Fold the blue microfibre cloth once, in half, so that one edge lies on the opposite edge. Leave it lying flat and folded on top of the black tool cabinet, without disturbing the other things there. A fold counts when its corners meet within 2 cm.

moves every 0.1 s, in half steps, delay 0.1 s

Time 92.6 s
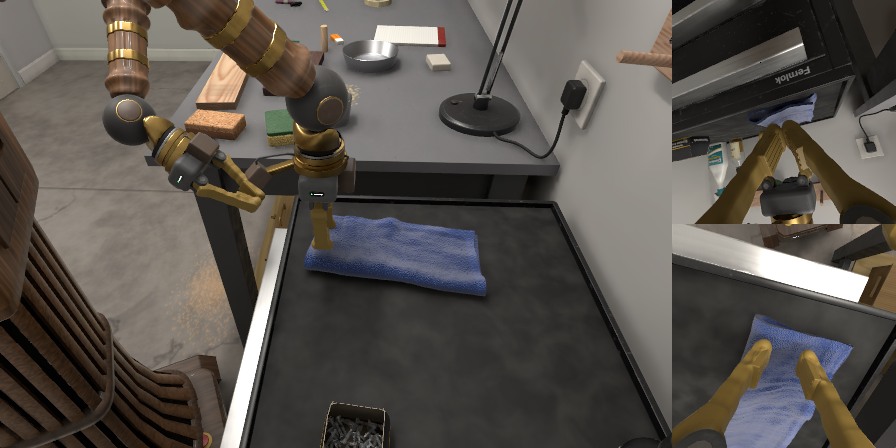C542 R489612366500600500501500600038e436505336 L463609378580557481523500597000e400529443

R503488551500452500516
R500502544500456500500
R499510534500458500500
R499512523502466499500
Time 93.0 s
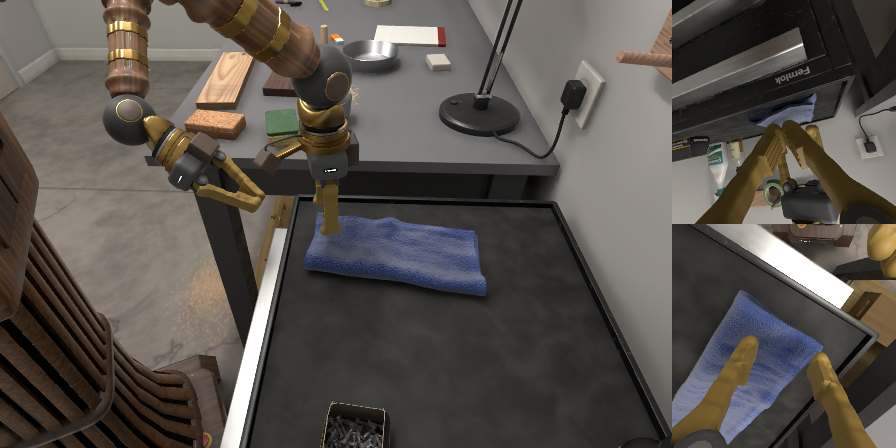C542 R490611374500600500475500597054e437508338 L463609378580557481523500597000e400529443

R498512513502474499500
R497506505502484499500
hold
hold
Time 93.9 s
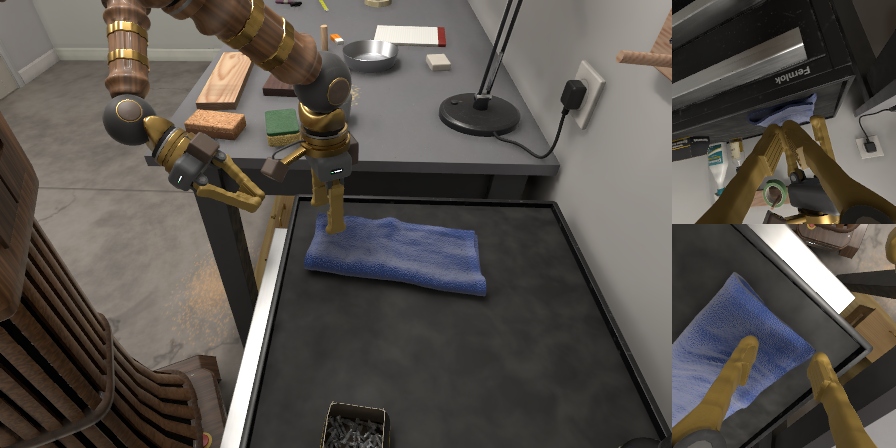C542 R489615377500600500463500593054e438512340 L463609378580557481523500597000e400529443

R496530499
R495524497
R495514497
R495506497500500500493
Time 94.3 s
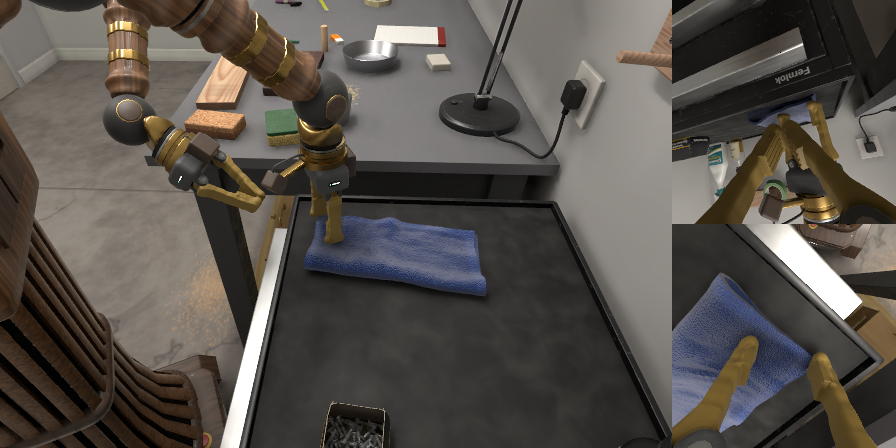C542 R489620377500600499463501593054e439515341 L463609378580557481523500597000e400529443

R496500495
R498498492500500500490
R499498490
R499500490502500499490
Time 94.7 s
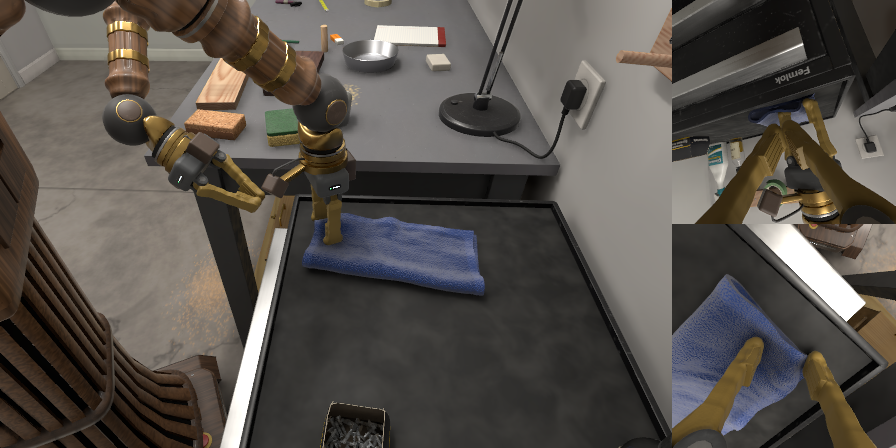C542 R489621376500600499463501593041e439515341 L463609378580557481523500597000e400529443

R500500487
R500500487500500500491
R500500487500500500500
R499500490
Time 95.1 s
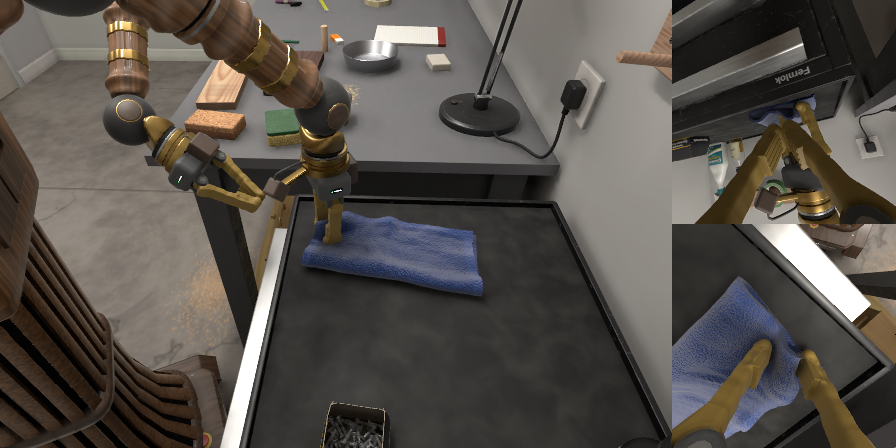C542 R490621375500600500463500593022e440515339 L463609378580557481523500597000e400529443

hold
R496498495
hold
hold
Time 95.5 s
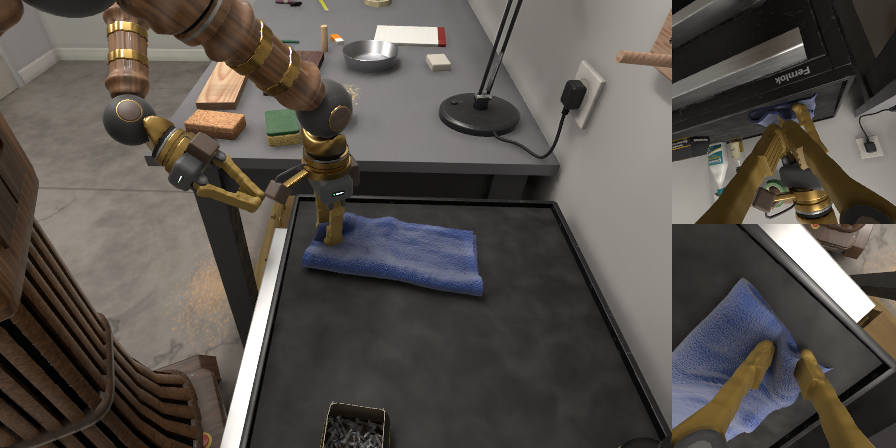C542 R490621374500600500463500593022e440515339 L463609378580557481523500597000e400529443

R494498500500500500509
R493498504500500500518
R492498507
R492498509500500500508
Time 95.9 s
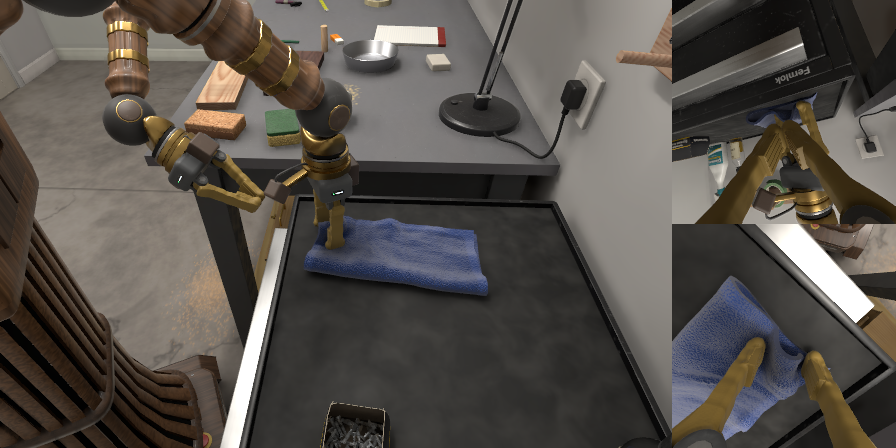C542 R490621374500600500463500593040e440515339 L463609378580557481523500597000e400529443

R490498509
R492498509502500499504
R492498509
R493498506
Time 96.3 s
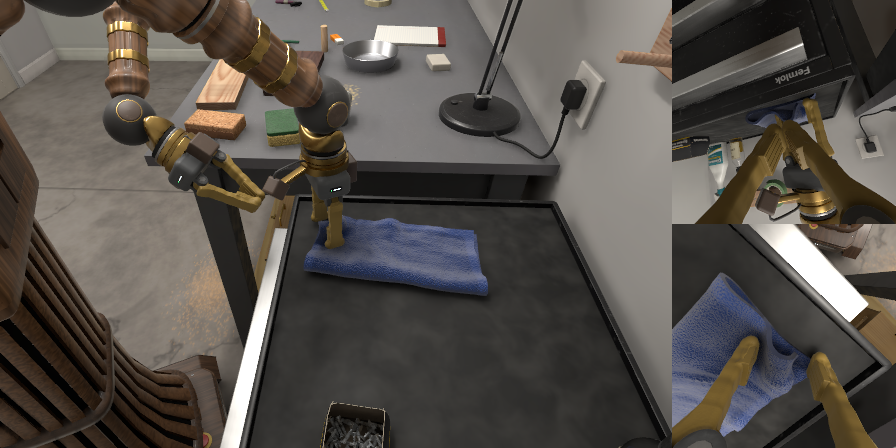C542 R490621376500600500463500593052e439515340 L463609378580557481523500597000e400529443

R492494502
R494488500
R496476499
R496466499
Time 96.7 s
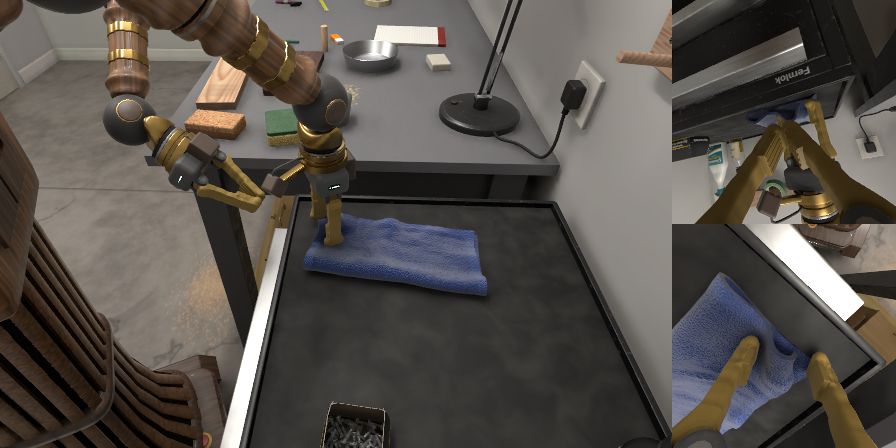C542 R489620377500600500463500593052e439514340 L463609378580557481523500597000e400529443

R498456499
R495452497
R495464497
hold
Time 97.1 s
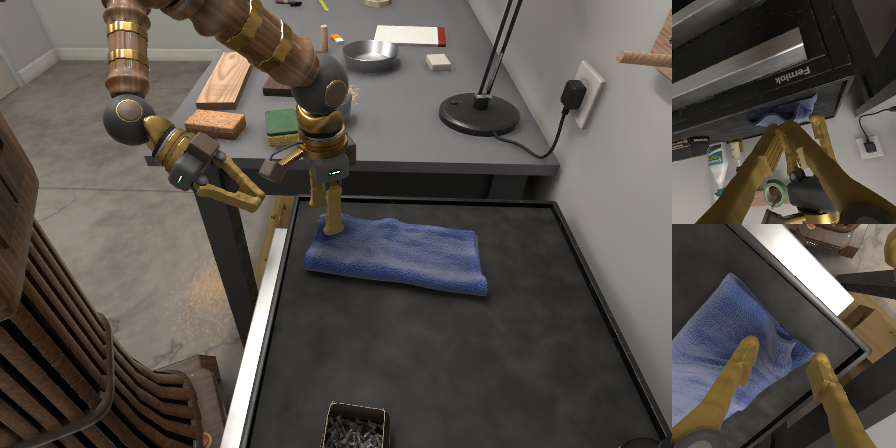C542 R489613377500600500463500593052e437509339 L463609378580557481523500597000e400529443

hold
hold
R500508500498488501493
R500520500498480501485
R502528501498482501500
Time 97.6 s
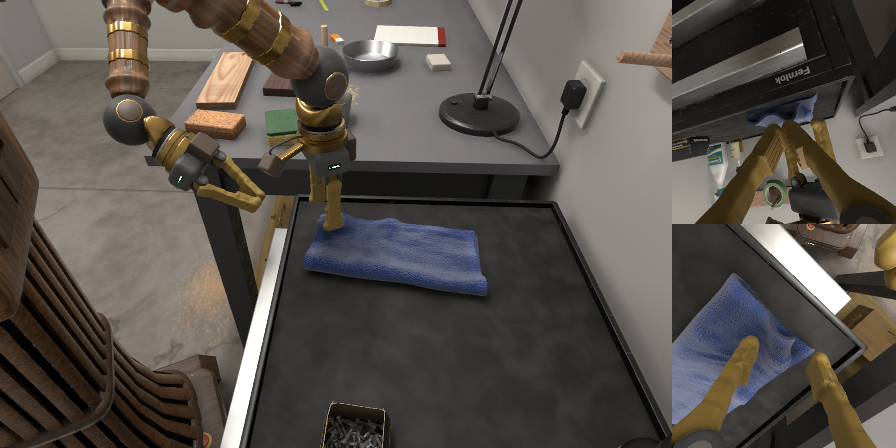C542 R490613377500600500460500592045e438511339 L463609378580557481523500597000e400529443

R500526500500490500500
R500516500
hold
hold
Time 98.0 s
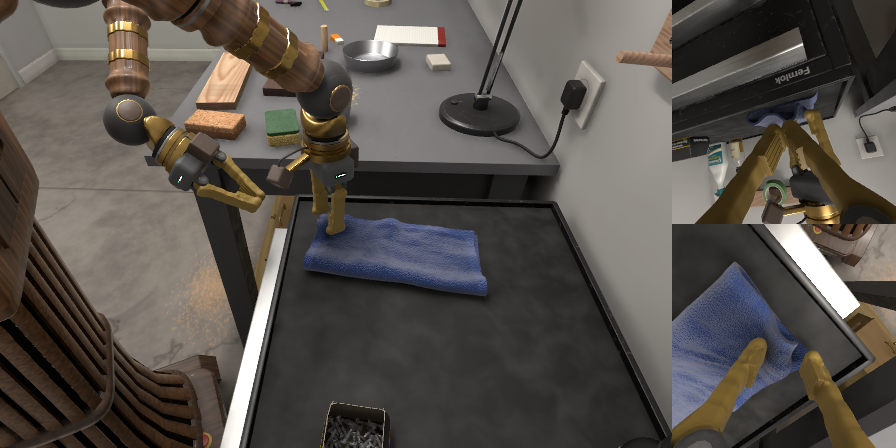C542 R490617377500600499455500589037e439514340 L463609378580557481523500597000e400529443

R495498497499500498487
hold
R495500497
hold
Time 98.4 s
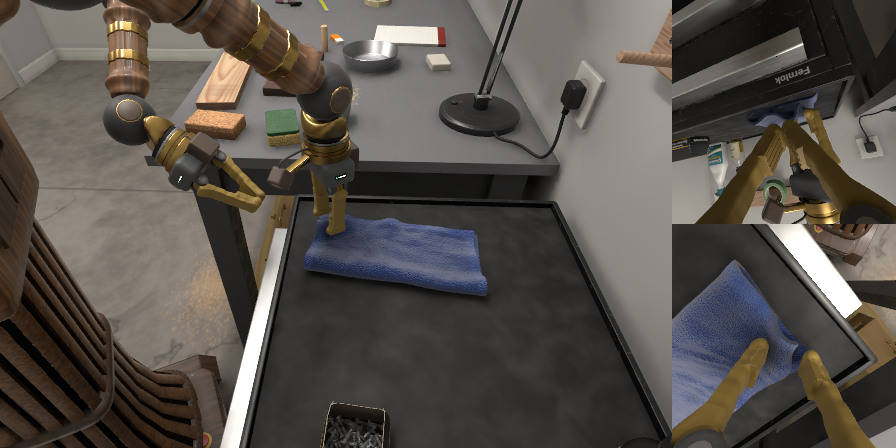C542 R490617377500600499455501589024e439514340 L463609378580557481523500597000e400529443

R495500497500500500487
hold
R495500497500500500493
R496502499502500499494
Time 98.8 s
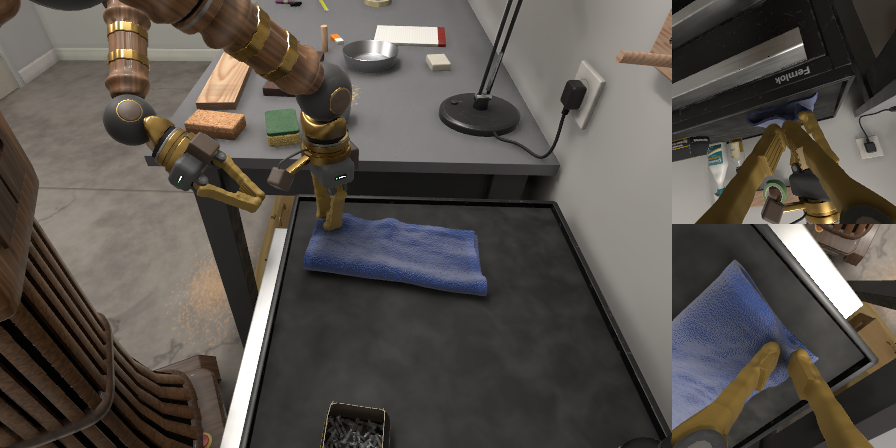C542 R490617377500600499455501589011e439514340 L463609378580557481523500597000e400529443

hold
hold
hold
R495490497510500505500
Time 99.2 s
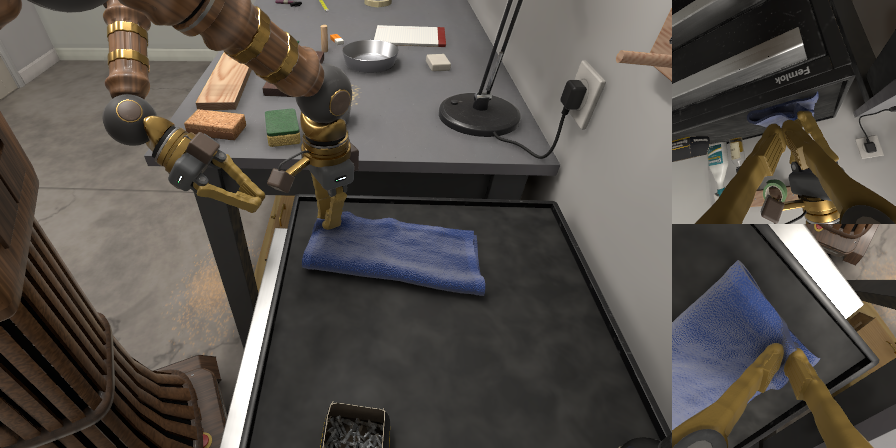C542 R490618377500600500455500589004e439514340 L463609378580557481523500597000e400529443

R495482497520500511500
R495474497532500518500
R496474499539500520500
R494476502542500521500
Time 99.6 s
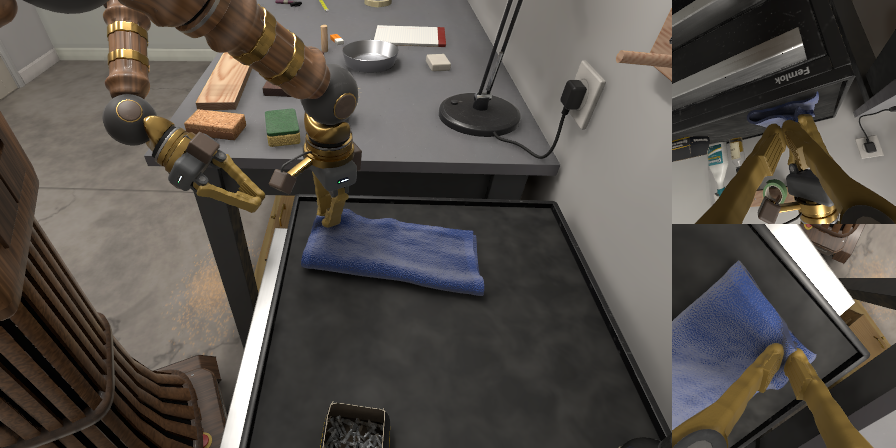C542 R490615377494599511455487588004e444513330 L463609378580557481523500597000e400529443

R495482504542500521500
R495488504539500520500
R494492502536500516500
R494496500524500512500
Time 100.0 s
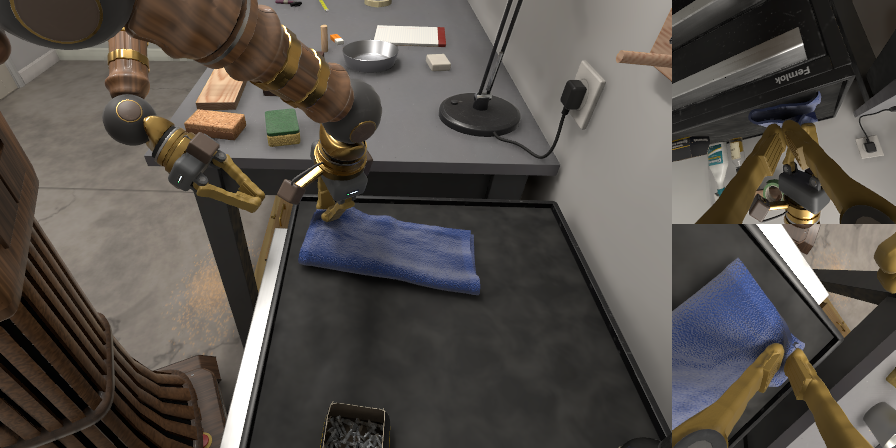C542 R490613378482592534458462582004e450517317 L463609378580557481523500597000e400529443

hold
hold
hold
hold
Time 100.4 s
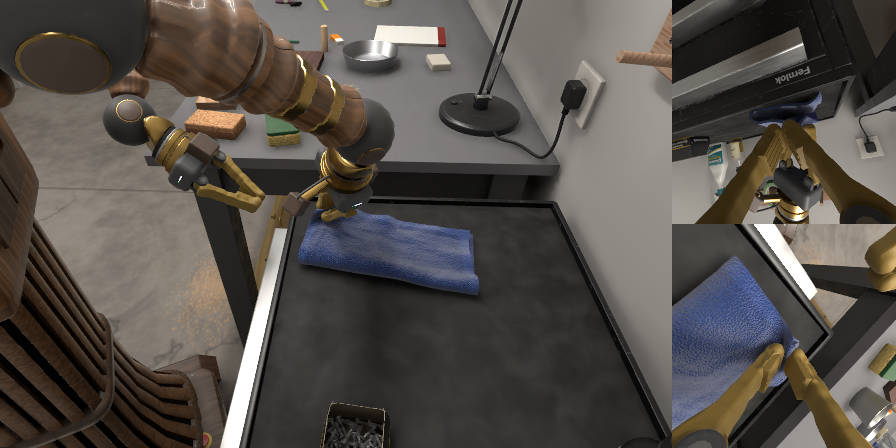C542 R490613378479589541460454579004e451518314 L463609378580557481523500597000e400529443

hold
R497502497502500499500
R498506499502502499512
R496504501
R492498507500502500528
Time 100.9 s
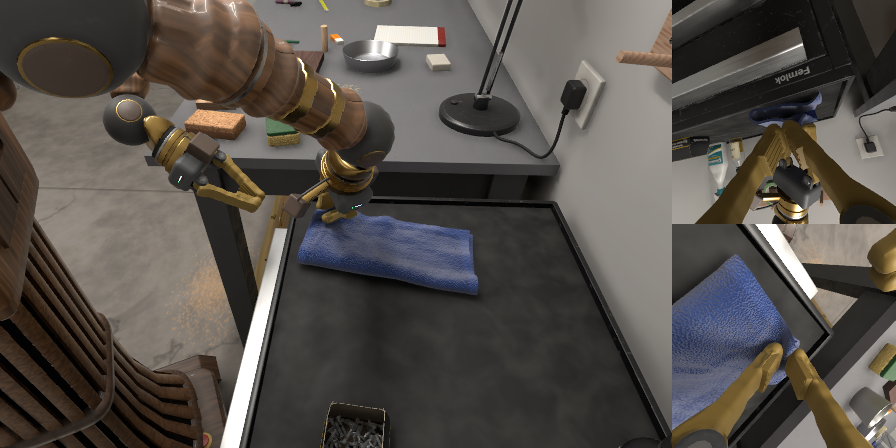C542 R490614379479588542460453579016e451519313 L463609378580557481523500597000e400529443

R489490514
R486486517500500500518
R487480514493500498500
R488474510486500494500
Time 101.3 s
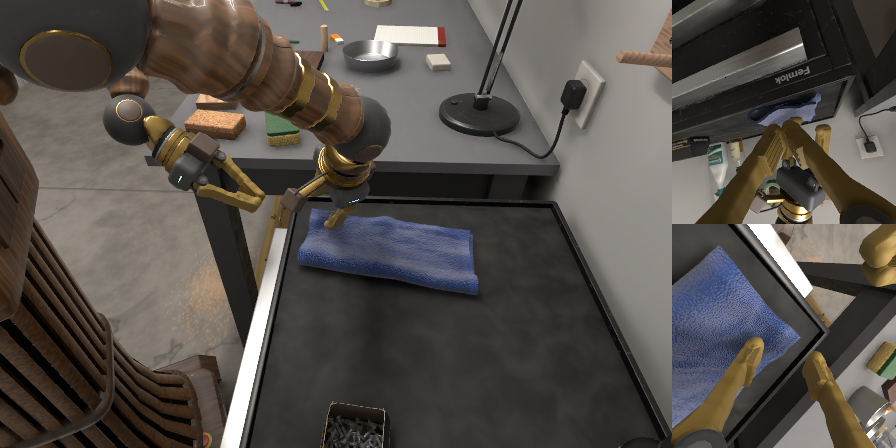C542 R489612381479589541460454579044e450518315 L463609378580557481523500597000e400529443

R493464504475500486500
R495460497468500482486
R500466487463500480500
R504476480461500480475
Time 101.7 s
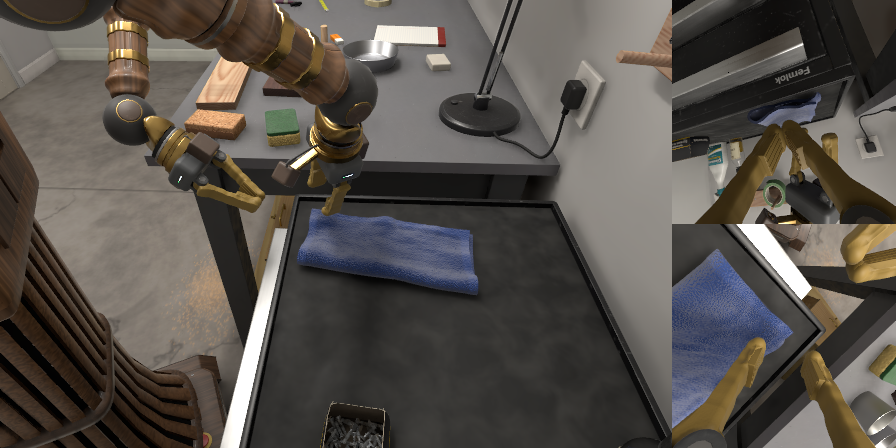C542 R489606381487596526457471585030e444510324 L463609378580557481523500597000e400529443

R507490475460500478500
R509496474463500480500
R505500482473500487500
hold
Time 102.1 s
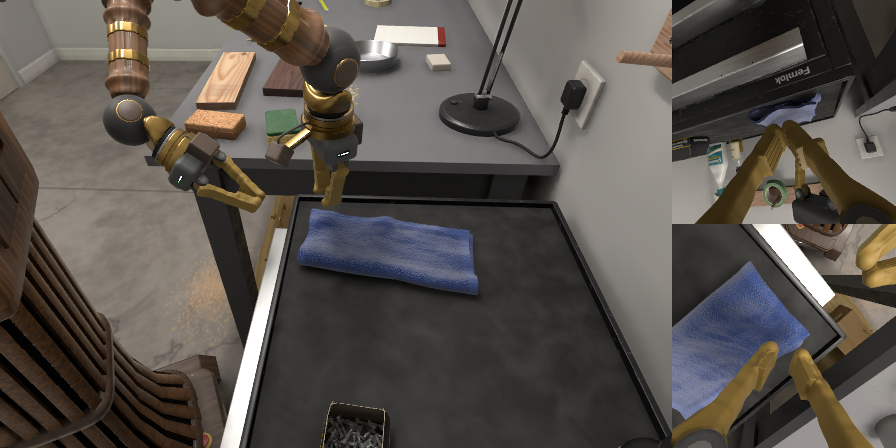C542 R491605378497600506455494589014e438506335 L463609379580557481523500597000e400529443

R498500494495500497500
hold
hold
hold
